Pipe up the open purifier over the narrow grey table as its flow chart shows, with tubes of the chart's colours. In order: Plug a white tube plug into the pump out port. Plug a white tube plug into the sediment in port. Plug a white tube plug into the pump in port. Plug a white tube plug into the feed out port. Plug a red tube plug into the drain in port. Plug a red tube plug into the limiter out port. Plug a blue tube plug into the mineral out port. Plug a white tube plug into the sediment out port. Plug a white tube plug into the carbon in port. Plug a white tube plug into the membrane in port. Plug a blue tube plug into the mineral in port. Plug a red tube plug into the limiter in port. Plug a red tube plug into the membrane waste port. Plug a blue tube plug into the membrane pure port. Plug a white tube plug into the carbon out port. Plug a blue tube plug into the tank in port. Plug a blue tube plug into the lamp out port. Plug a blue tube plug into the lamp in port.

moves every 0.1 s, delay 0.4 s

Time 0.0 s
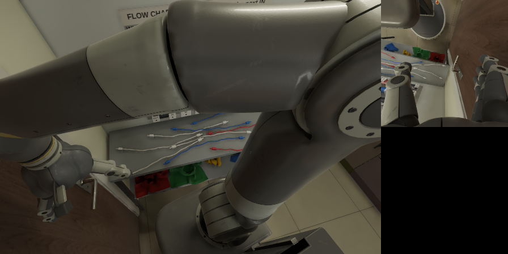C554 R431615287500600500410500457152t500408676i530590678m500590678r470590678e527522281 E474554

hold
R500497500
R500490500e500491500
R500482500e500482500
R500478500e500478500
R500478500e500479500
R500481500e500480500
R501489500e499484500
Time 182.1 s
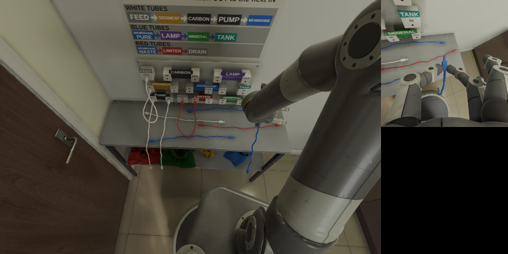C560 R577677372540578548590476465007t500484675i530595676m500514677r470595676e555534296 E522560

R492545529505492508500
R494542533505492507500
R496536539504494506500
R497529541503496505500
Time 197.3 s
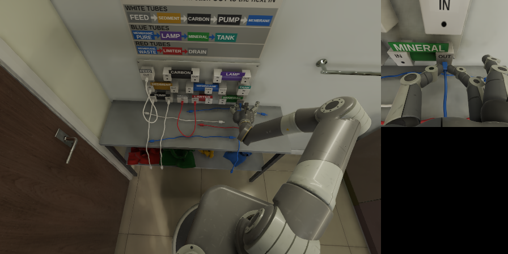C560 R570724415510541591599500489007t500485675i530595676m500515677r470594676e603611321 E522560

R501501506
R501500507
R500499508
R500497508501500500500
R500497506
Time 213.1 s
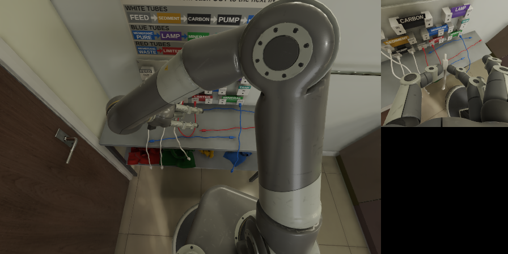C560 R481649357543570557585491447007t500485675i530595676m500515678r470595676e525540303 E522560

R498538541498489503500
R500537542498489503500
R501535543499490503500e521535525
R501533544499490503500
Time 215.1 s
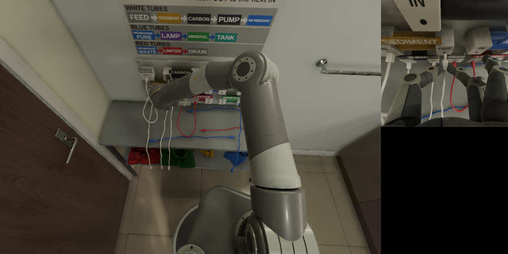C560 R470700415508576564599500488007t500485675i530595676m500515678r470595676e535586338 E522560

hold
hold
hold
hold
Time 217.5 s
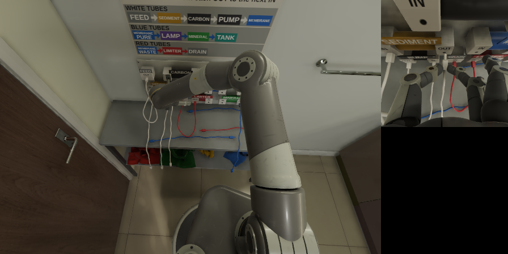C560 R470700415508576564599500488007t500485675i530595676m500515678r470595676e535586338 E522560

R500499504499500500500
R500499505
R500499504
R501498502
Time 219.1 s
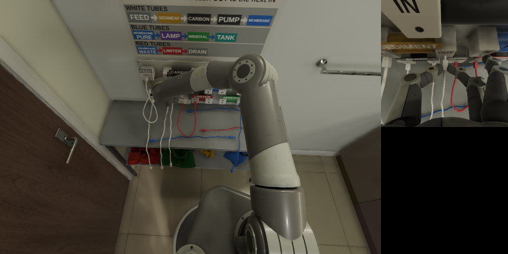C560 R470702419507581558599500488007t500485675i530595676m500515678r470595676e536589339 E522560

R500499500518499498500m500485494
R500500500518499498500t500508497
R500501500517499499500t500507497m500486494
R499501502m500487495
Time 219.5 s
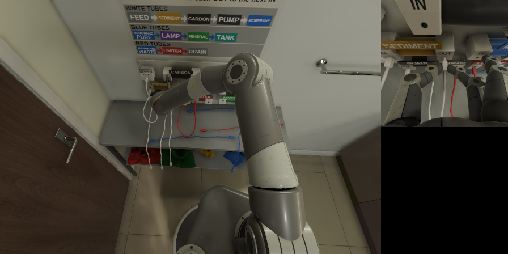C560 R471700419508565576599500489008t500484675i530594677m500515678r470594676e531588338 E522560

R500500504
R500499504
R500499505
hold
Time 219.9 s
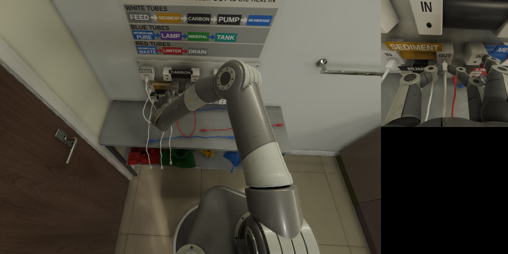C560 R471700419508545589600500491008t500484675i530594677m500515678r470594676e526595339 E522560

R501500504
hold
hold
R500500503t500503499m500494498
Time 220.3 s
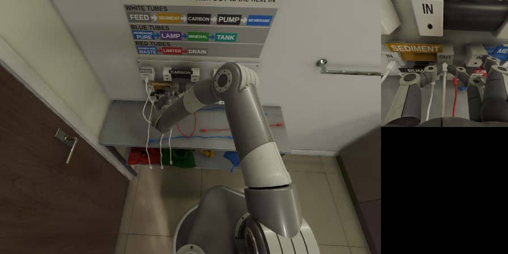C560 R470700420508541591600501491008t500484675i530594677m500515678r470594676e525595340 E522560

R500500502t500501500m500499500
R501500502t500499500m500501500
R500500501t500497500m500502500
R500502499
R500504497
R500506496i500514493m500501500r500513493
R500505496t500499500i500517491r500520489
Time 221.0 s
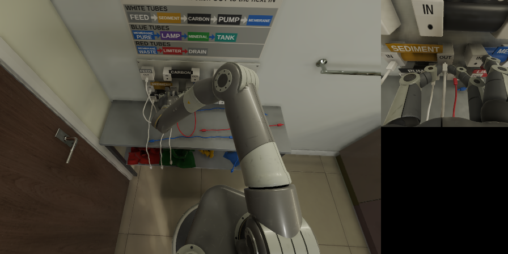C560 R470699420508540591600501491011t500483675i530594677m500517678r470594676e525595339 E522560

Rt500499501i500517490
Ri500514490r500514490
R501500499t500503501i500515488m500496500r500514490
Rt500505500m500495500
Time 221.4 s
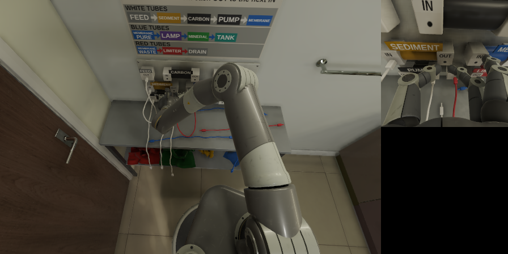C560 R470700419508541591600501491014t500481675i530595677m500518678r470595676e525596339 E522560

Rt500506500m500495500
Rt500506500m500495500
Rt500505500m500495500
Rt500505500m500495500
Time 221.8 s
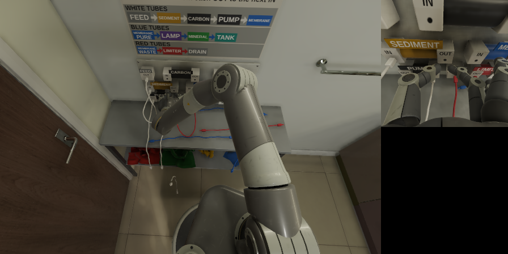C560 R470702418508541591600500491015t500480676i530617663m500518678r470618662e525597339 E522560

Rt500505500m500495500
Rt500506497i500499501m500491496r500498502
Rt500514493i500494505m500479489r500493506
Rt500510495i500493506m500485493
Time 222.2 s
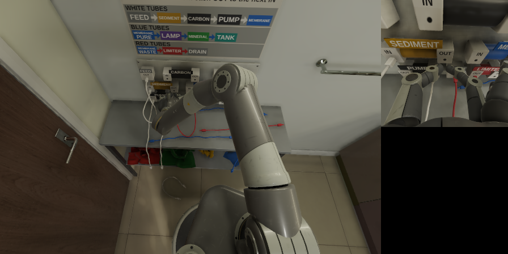C560 R470702418508541591600500491002t500487676i530624657m500512678r470624657e525597340 E522560

R500500501t500503499i500492506m500495498r500492506
R500499504t500502499i500492506m500496499r500492506
R500499507t500502499i500492506m500497499r500492506
R501499507t500502499i500493505r500493505
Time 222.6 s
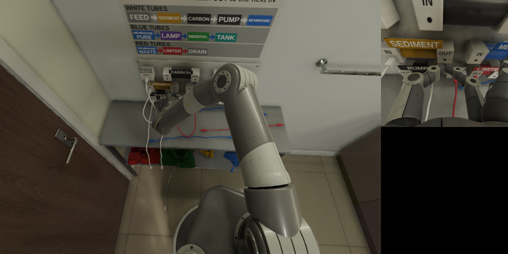C560 R470702418508541591600500491000t500490675i530623658m500508678r470623659e525597339 E522560

R501499506r500497502
R501498504i500498501
R500498503i500500499
R500498502i500501499
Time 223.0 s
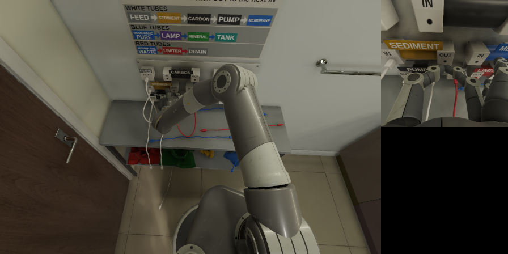C560 R470701420508541591600500491000t500489676i530613666m500509678r470613666e525597340 E522560

Rt500502499
R500498501
R500498502r500501499
R501500502m500497498
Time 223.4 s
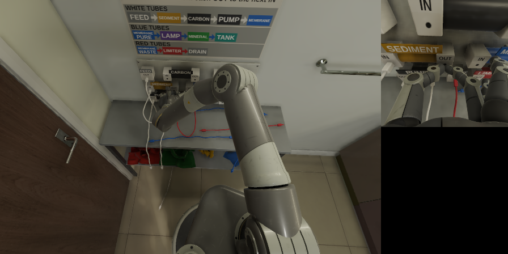C560 R471701422508541591600500491000t500489676i530609669m500509678r470610669e525597340 E522560

R501502501t500509495i500501500m500485492
R501502498t500517490i500498501m500473484r500498501
R500501494t500519489i500492505m500471482r500492505
R500500494t500512493m500480489r500492505
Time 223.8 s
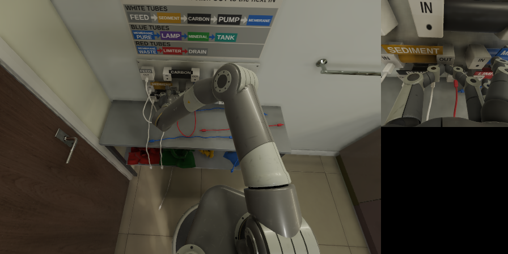C560 R470700422508541591600500491000t500490675i530610668m500509678r470610668e525596340 E522560

R500500497t500505497i500492505m500489495r500492505
R500500500t500499499i500491504m500498499r500491504
Rt500498500i500492504m500501500r500493504
Rt500498500i500497501m500501500r500498501
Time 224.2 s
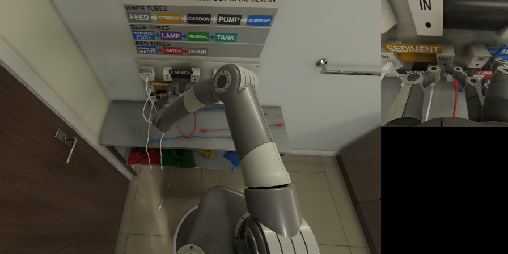C560 R471701421508541591600500491000t500491674i530608669m500508677r470608669e525596339 E522560

R500499499t500495501i500507497m500505501r500507496
R500498500t500487501i500519489m500512502r500517490
Rt500484501i500518489m500516501r500520488
Ri500516489r500519487
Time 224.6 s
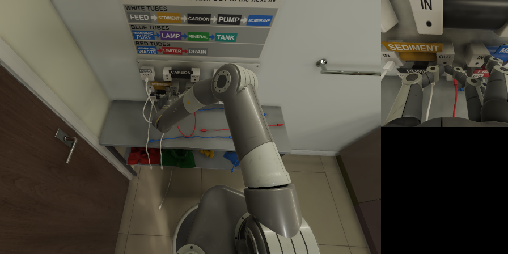C560 R471701420508541591600500491000t500489674i530598674m500509677r470599675e525596339 E522560

R501499498498500500500t500493500i500514490m500507500r500513490
R501499496495501500500t500498500m500502500
R501496493491502501500
R500494492489502501500t500501500m500499500
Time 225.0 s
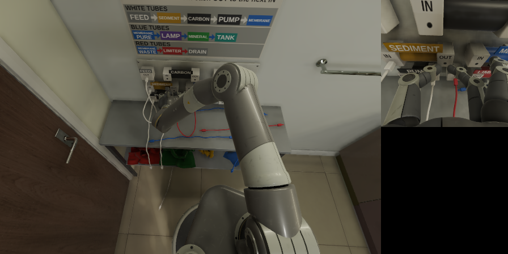C560 R470700420508541591600500491017t500479675i530611667m500519679r470612667e525596339 E522560

R501494493490501501500
R501496494492501501500
R500497497494501501500t500501500m500499500
R500498498497500500500
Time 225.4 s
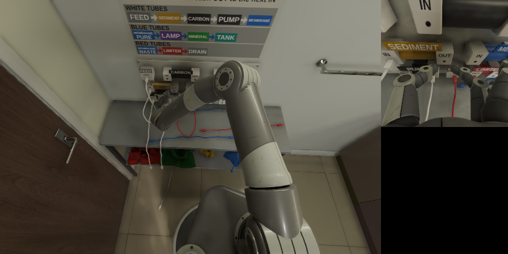C560 R471700419509546589599500490030t500472675i530623658m500525678r470623658e526593339 E522560

Rt500502501m500499500
Rm500499500
hold
hold
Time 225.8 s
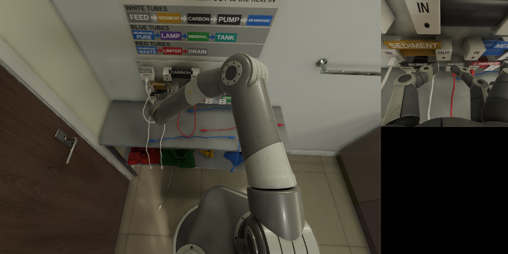C560 R471698416510558581599500488028t500473675i530624657m500524678r470624658e529587338 E522560

hold
R500496495499500500500t500501500m500499500
R500490488498500500500t500505498i500499501m500494498r500500499
R499483480497500501500t500502500i500501500m500497500r500501499
R499477474495500501500t500505498i500499501m500494498r500500499e509474491
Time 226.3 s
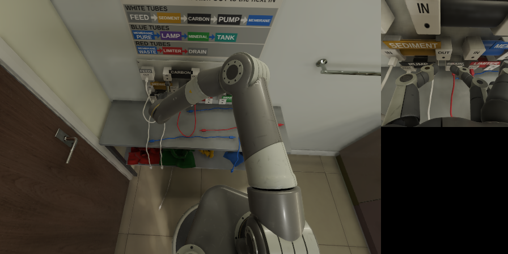C560 R471698416509559581599500488025t500475676i530624657m500523678r470624658e529587337 E522560

R498475470492496500500t500499500i500500499m500501500r500503497e515469488
R496475471491492500500t500499500m500501500r500505496e519467486
R495482478491488500500i500504496m500502501r500503497e521475488
R493491486491485500500i500505496r500505496e524485493
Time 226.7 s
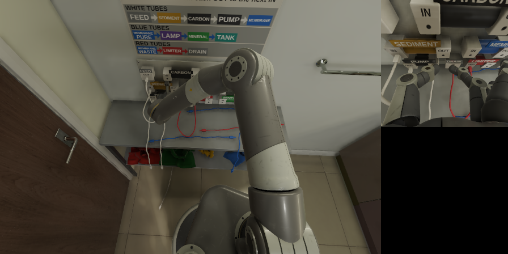C560 R471695412509560579599500488020t500477676i530624657m500521677r470622659e530581336 E522560

R493496490492483499500r500502498e524491495
R493496491493482499500
R493496491493482499500
R493497490493483498500
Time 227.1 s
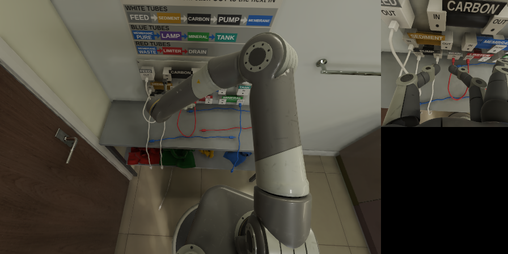C560 R469685400502569573600500497019t500478675i530620661m500520677r470622659e538568331 E522560

R492497489493483498500
R491498487494482497500e510495496
R492501483494482497500e508497497
R492503479495483496500e505498498
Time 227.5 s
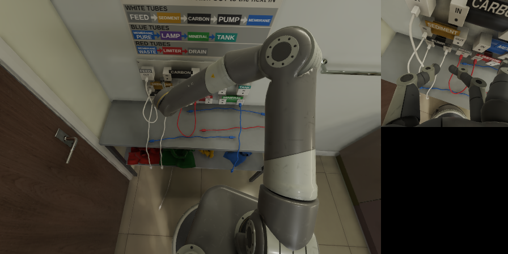C560 R465683394484577561597499526020t500477675i530625657m500520678r470625657e547565328 E522560

R490503475496483496500
R489505472496482496500
R490507469497482496500
R490509466498482496500
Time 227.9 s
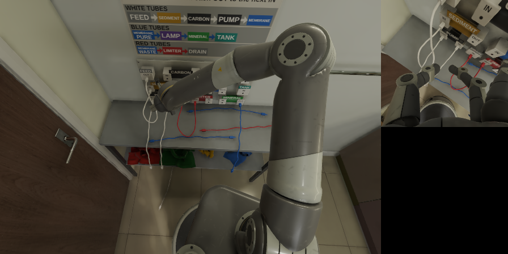C560 R461682387473583548586499551020t500477675i530625657m500520678r470625657e551562326 E522560

R488511462499482496500e499504503
R488512458500482496500e497506504
R488514455500482496500e493505504
R487515453500482496500e490506505
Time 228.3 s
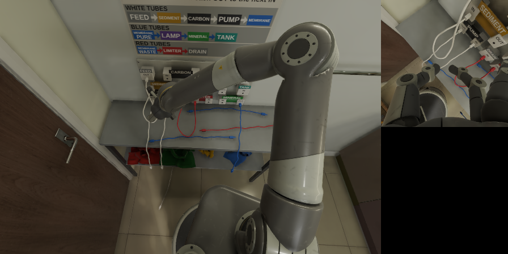C560 R456685375467587536569497572020t500477675i530625657m500520678r470625657e551561326 E522560

R487516452501483497500e488507506
R488516452502484498500e486508506
R489516451502484498500e485511507
R489516451501484498500e483513507
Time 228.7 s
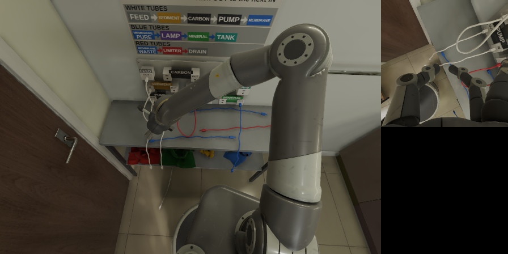C560 R452689359464589527550493587020t500477675i530625657m500520678r470625657e549563327 E522560

R488516452501483497500e480513507
R488515454502482497500
R488513459502482497500
R489512463501482497500e475507501
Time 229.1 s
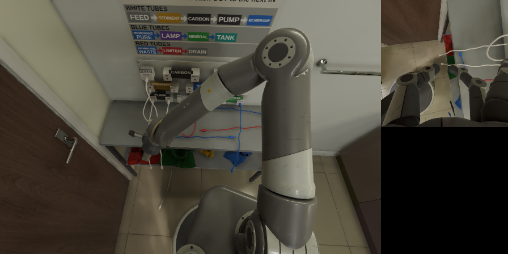C560 R445697335462591519522489597020t500477675i530625657m500520678r470625657e543567330 E522560

R490510468500482496500e477505499
R491508472500482496500e476500496
R492505477501483496500e476496493
R492503482501483495500e478495492
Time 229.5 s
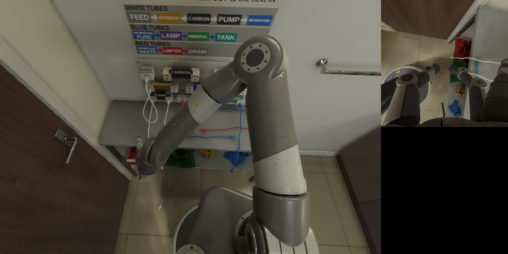C560 R440704314462592511494485599020t500477675i530625657m500520678r470625657e533572332 E522560

R493502488500483494500
R494500492501482494500
R494498496501482494500
R495497500501483494500
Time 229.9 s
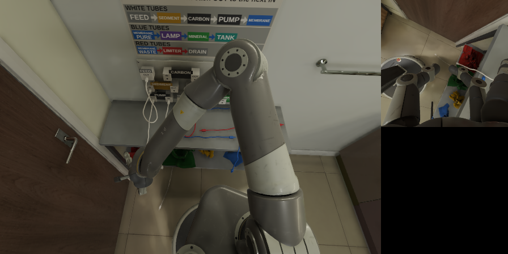C560 R436708301466594503467485593020t500477675i530625657m500520678r470625657e522573330 E522560

R496496505502483493500
R496494508502483493500
R496493510503483493500
R496492511504483493500
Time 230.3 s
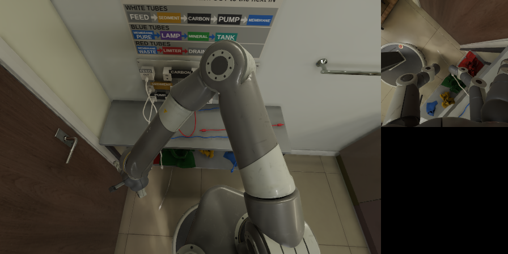C560 R433708298475597496442488580020t500477675i530625657m500520678r470625657e515571328 E522560

R497492512504484492500
R497493512504484493500
R498494510504487495500
R498495508503490496500
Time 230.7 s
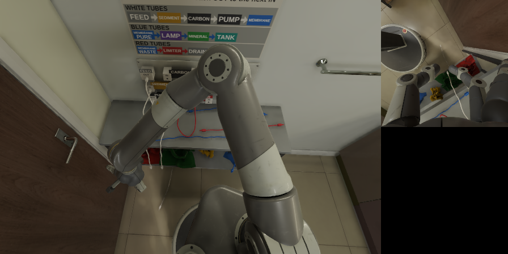C560 R431705301486599494422493562020t500477675i530625657m500520678r470625657e513575329 E522560

R499496505502494497500
R499498502501497499500
hold
hold
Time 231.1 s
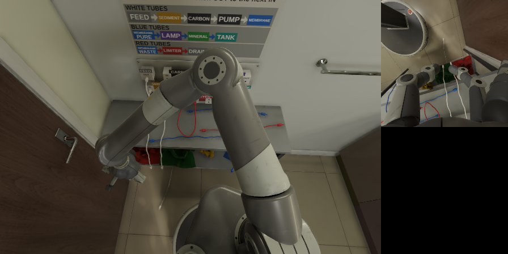C560 R430703305496600497410498544020t500477675i530625657m500520678r470625657e510576329 E522560

hold
Re497496497
R501500500e491486489
Re487479483
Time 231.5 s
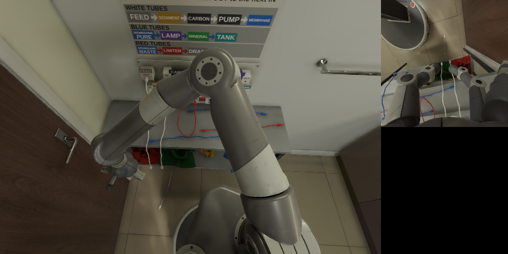C560 R430701307499600499407500536020t500477675i530625657m500520678r470625657e509577328 E522560

Re485478480
R500500500500500499500e485479479
Re485481479
Re486482480
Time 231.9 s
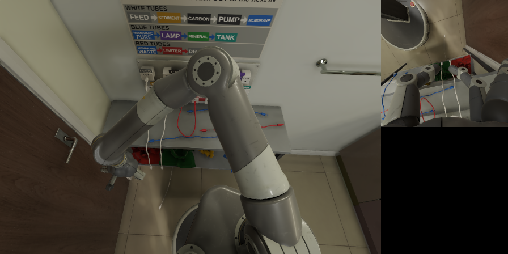C560 R430702307499600500407500536020t500477675i530625657m500520678r470625657e507574326 E522560

Re487483480
Re491488484
hold
hold
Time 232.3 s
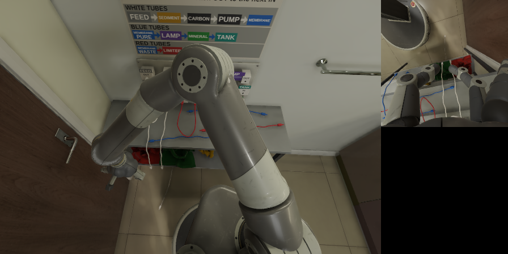C560 R430702307500600500407500536020t500477675i530625657m500520678r470625657e501565317 E522560

hold
hold
R500503499e500503500
R500508500e500508500
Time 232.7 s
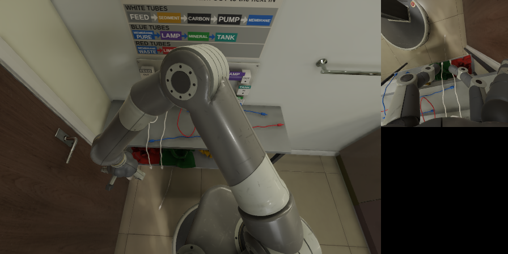C560 R430702307500600500407500536020t500477675i530625657m500520678r470625657e497560311 E522560

R500512500e501512500
R500515500e501515500
R500519500e500518500
R500523500e499521500
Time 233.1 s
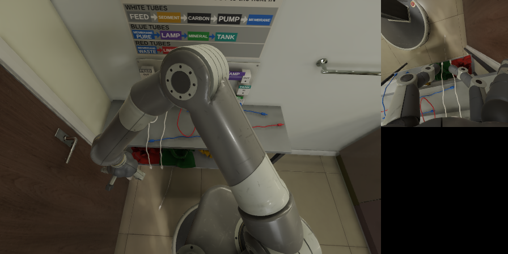C560 R430702307500600500407500536020t500477675i530625657m500520678r470625657e497560311 E522560

R500526500e499523501
R500524500e500522501
R501520500e501520500
R501520500e501520500
